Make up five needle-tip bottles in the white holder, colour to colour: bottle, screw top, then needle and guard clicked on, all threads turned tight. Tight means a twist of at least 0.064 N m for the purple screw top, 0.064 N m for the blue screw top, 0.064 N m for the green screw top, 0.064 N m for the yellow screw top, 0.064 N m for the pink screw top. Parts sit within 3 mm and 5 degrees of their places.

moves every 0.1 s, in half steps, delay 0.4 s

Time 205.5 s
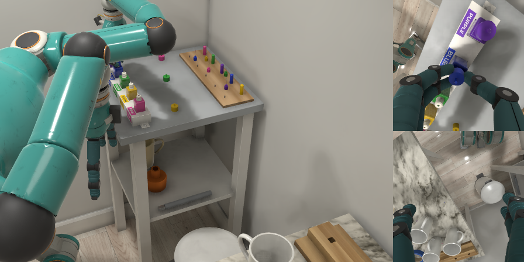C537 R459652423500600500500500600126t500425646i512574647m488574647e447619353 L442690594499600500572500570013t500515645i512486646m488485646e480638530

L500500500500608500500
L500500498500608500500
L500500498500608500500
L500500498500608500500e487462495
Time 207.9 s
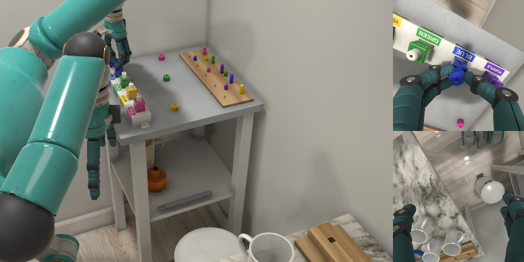C537 R459652423500600500500500600126t500425646i512574647m488574647e447619353 L441690594499600500428499569013t500515645i512486646m488485646e463599530

Lt500501500i500501500m500501500
L500500500500496500500t500502500i500499500m500499500
L500500500500492500500t500503500i500497500m500497500
L500500500500482500500t500503500i500496500m500496500
L500500498500466500500t500503500i500496500m500496500
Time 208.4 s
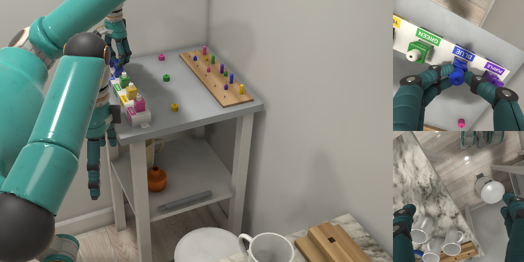C537 R459652423500600500500500600126t500425646i512574647m488574647e447619353 L441690594499600501428499569013t500515645i512486646m488484646e463599530

L498500498500436500500m500498500
L498500500500410500500
L500500500500398500500t500501500
L500500500500396500500t500501500i500499500m500499500
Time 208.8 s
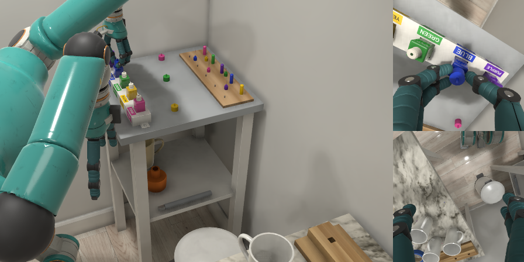C537 R459652423500600500500500600126t500425646i512574647m488574647e447619353 L441690594499600500423499563019t500519645i512483646m488482646e464600530

L500500498500396500500t500501500
L500500498500396500500t500501500i500498500e517536498
L500500500500396500500t500501500m500499500
L500500500500396500500i500499500
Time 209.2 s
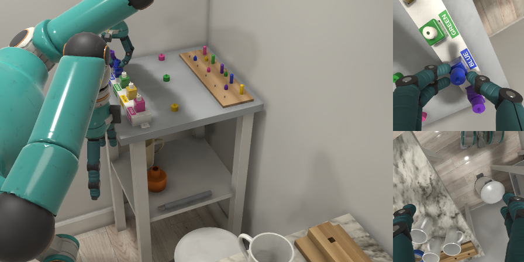C537 R459652423500600500500500600126t500425646i512574647m488574647e447619353 L441690594499600501400499507023t500521645i512480646m488480646e470608528

L502500500500396500500
L502502500500396500500
L500502500500398500500e509528504
L500500500500396500500
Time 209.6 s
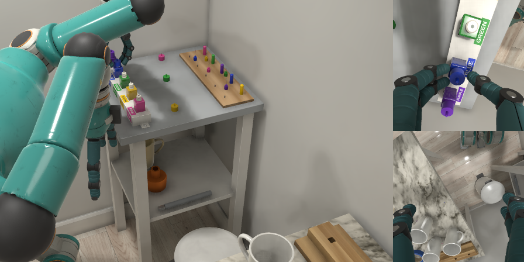C537 R459652423500600500500500600126t500425646i512574647m488574647e447619353 L441690593499600500425500434026t500522645i512479646m488479647e474617527

L500500500500396500500
L502500500500396500500
L502500502500396500500
L500500502500396500500
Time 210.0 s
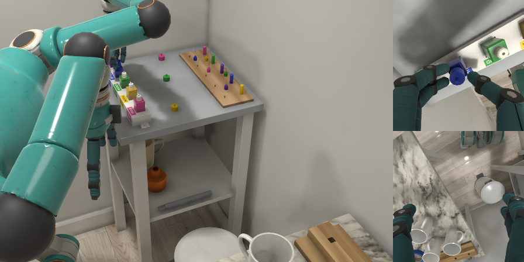C537 R459652423500600500500500600126t500425646i512574647m488574647e447619353 L442691593499600500494500400026t500522645i512479647m488479647e477625528

L500500502500396500500e505522503
L500500500500396500500
L500500500500396500500
L500500502500396500500
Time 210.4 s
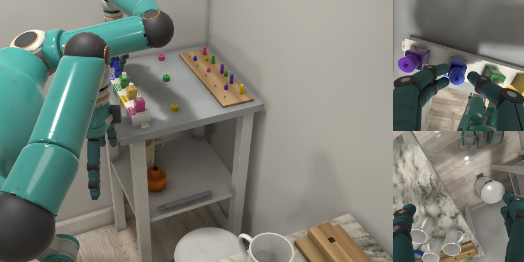C537 R459652423500600500500500600126t500425646i512574647m488574647e447619353 L442690593499600500567500426026t500522645i512479647m488479647e480633529

L500500502500396500500
L500500502500396500500
L500500502500396500500e499500504
L498500502500396500500e498484500
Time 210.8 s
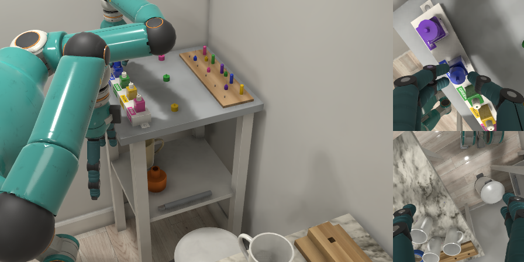C537 R459652423500600500500500600126t500425646i512574647m488574647e447619353 L442690594500600500600500506026t500522645i512479647m488479647e481640530

L498500500500396500500
L498500500500396500500
L500500500500396500500
L500500500498404500500
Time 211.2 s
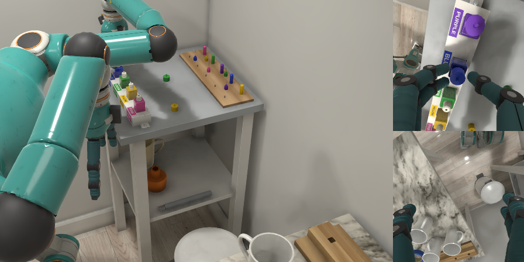C537 R459652423500600500500500600126t500425646i512574647m488574647e447619353 L442690594500600500573500568026t500522645i512479647m488479647e481643531

L498500500498440500500
hold
hold
hold
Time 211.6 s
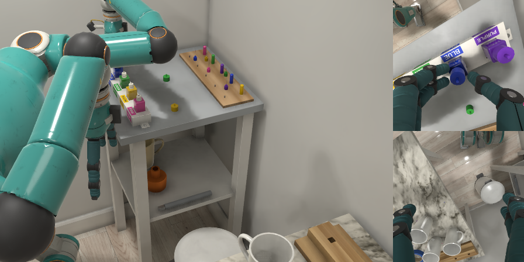C537 R459652423500600500500500600126t500425646i512574647m488574647e447619353 L442690594500600501503499600026t500522645i512479647m488479647e481646532

Lt500495500i500505500m500505500
hold
L502500500500504500500t500495500m500505500
L502500500500506500500t500495500i500505500m500505500
L500500500500514500500t500495500i500505500m500505500
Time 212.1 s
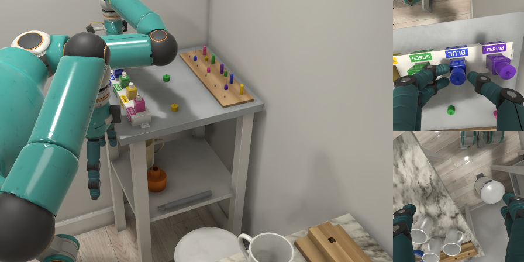C537 R459652423500600500500500600126t500425646i512574647m488574647e447619353 L441690594500600500476500597026t500522645i512479647m488479647e481648533

L500500500500528500500t500501500i500505500m500501500e501488494
L500502500500562500500t500497499i500502499m500503499
L502502500500594500500t500491496i500505497m500506497
L502502500502606500500t500485494i500507496m500509496
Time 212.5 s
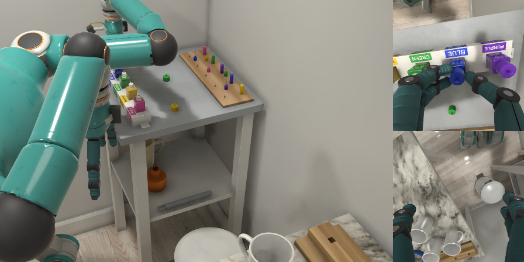C537 R459652423500600500500500600126t500425646i512574647m488574647e447619353 L442690594500600500479500598017t500517646i512484647m488483647e481648533

L502500498500608500500t500488495i500506497m500508497e496470491
L500500498500608500500t500488495i500507498m500509497
L500500498500610500500t500487495i500508498m500510497
L500502498500610500500i500509497m500511496
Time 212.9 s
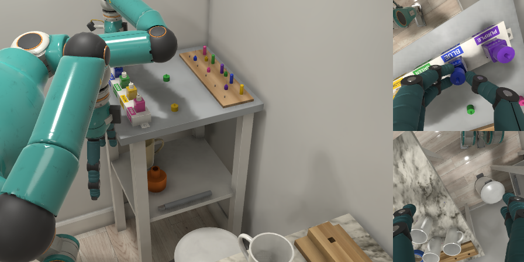C537 R459652423500600500500500600126t500425646i512574647m488574647e447619353 L442690594500600500523500597015t500517646i512486646m488485647e481644532

L500500498500608498500e495466493
L500500498500608498500m500512496
L500500498500610500500
L500500500500610500500e491464496
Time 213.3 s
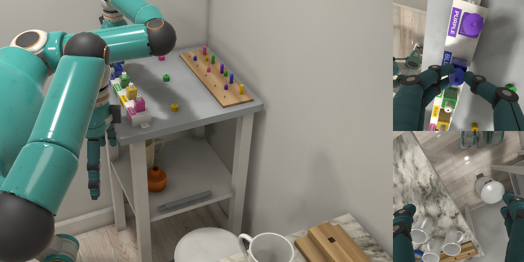C537 R459652423500600500500500600126t500425646i512574647m488574647e447618353 L442691594499600500587500549013t500515645i512486646m488484646e480638530

L500500500500610500500
L500500498500608500500
L500500498500608498500
L498500498500610498500e486460497
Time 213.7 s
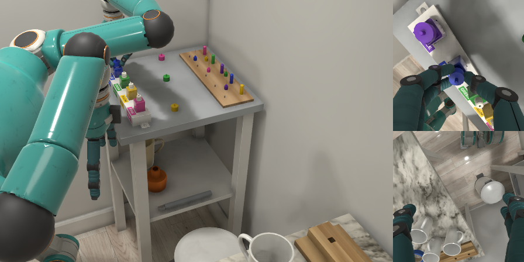C537 R459652423500600500500500600126t500425646i512574647m488574647e447619353 L442691594500600500595500468013t500515645i512486646m488485646e479632529

L498500500500610500500
L500500500500610500500
L500500500500610500500e481458502
L498500500500608500500
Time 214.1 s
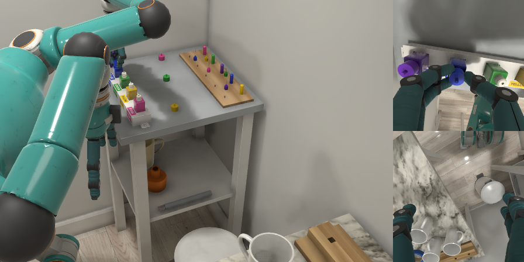C537 R459652423500600500500500600126t500425646i512574647m488574647e447619353 L442691593500600500541500409013t500515645i512486646m488485646e477624528

L498500500500608500500
L500500500500610500500e474454504
L500500500500606500500
L502500500500582500500
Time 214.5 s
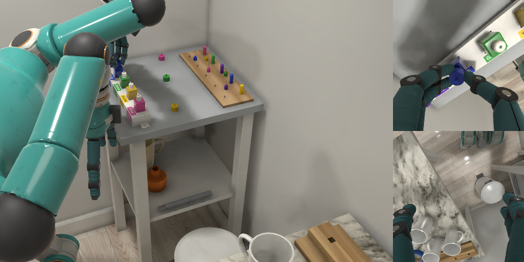C537 R459652423500600500500500600126t500425646i512574647m488574647e447619353 L442691593500600500459500409013t500515645i512486646m488485646e473615528

L502500500500558500500e493492503
L500500498498548500500t500486494i500510496m500508496e504508501
L500500498500544500500
L502500498500528500500
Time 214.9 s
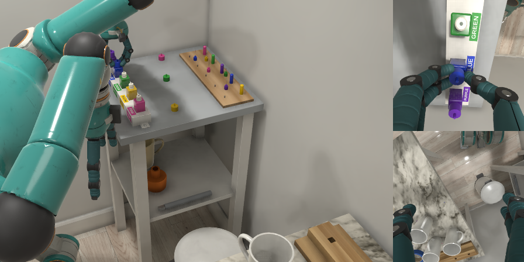C537 R459652423500600500500500600126t500425646i512574647m488574647e447619353 L441691594500600501406500467013t500515645i512486646m488486646e468606529

hold
Li500512496m500506498
hold
Lt500490496i500509497m500504499
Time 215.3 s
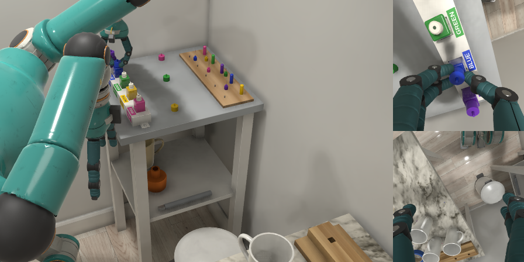C537 R459652423500600500500500600126t500425646i512574647m488574647e447619353 L441691594500600501400499505012t500515645i512485646m488487646e467605529

Lt500497499i500503499m500502500
Lt500501500i500499500m500499500
Lt500502500i500498500m500498500
Lt500503500i500497500m500496500
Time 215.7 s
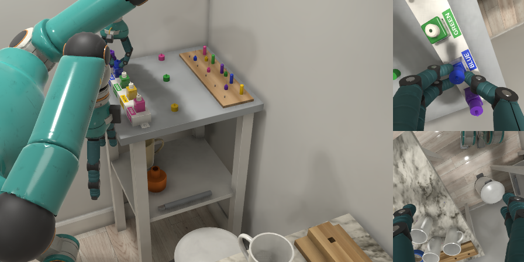C537 R459652423500600500500500600126t500425646i512574647m488574647e447619353 L441691594499600500400499510012t500515645i512484646m488488645e467605529

Lt500504500i500496500m500495500
Lt500505500i500496500m500493501
Lm500494501
Lt500502500m500496501
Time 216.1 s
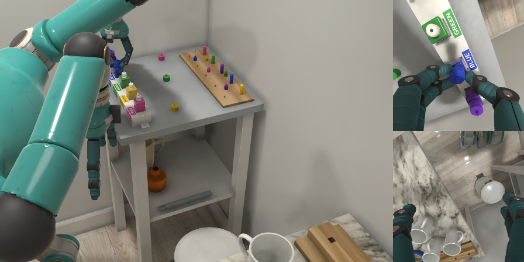C537 R459652423500600500500500600126t500425646i512574647m488574647e447619353 L441691594500600500400500510016t500518646i512483647m488486645e467605529

hold
hold
hold
hold
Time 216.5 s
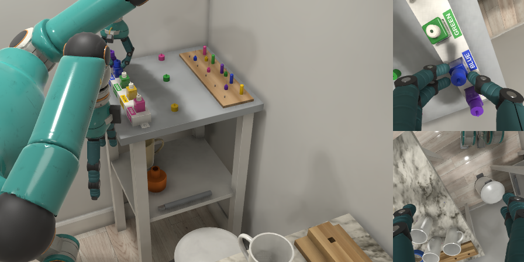C537 R459652423500600500500500600126t500425646i512574647m488574647e447619353 L441691594500600500400500510026t500522646i512479647m488480646e467605529

hold
L500498500
L500488500
L502474500500498500500
L512466501500486500500
L528464504500472500500
L555478509500458500500
L577498512500448500500
L587516514498444500500
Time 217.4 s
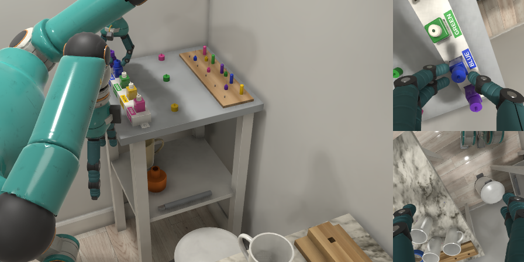C537 R459652423500600500500500600126t500425646i512574647m488574647e447619353 L442688594500600500400500509027t500523646i512478647m488479647e467604528

L591526513498442500500
L590534512500442500500e524552501
L585540513500442498500
L573548511500442498500
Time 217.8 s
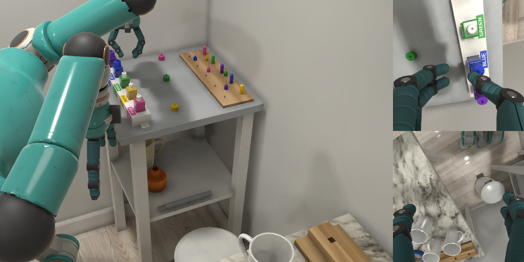C537 R459652423500600500500500600126t500425646i512574647m488574647e447619353 L455684596499600500403500474027t500523646i512478647m488479647e472613524

L557554509500444498500
L534544506500454498500
L514530503500464500500
L504516501500480500500
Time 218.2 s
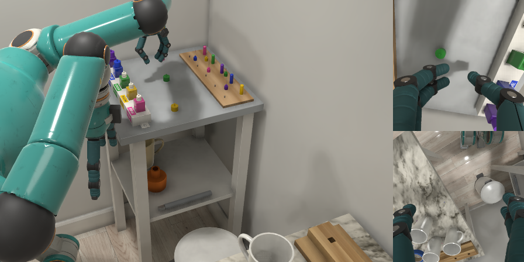C537 R459652423500600500500500600126t500425646i512574647m488574647e447619353 L473691598499600500420499440027t500523646i512478647m488479647e476622524

hold
hold
hold
L500508500
